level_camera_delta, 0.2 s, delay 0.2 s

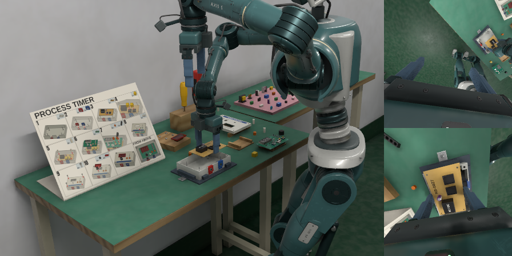R 22 742 1606, 0 100 0, 71 0 -71, 71. L -7 379 1267, 0 100 0, 26 0 97, 110. Base. Camera 818, -2 38 92, 100 4 0

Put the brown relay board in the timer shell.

R483518478500500501490 L500500500 B500500500
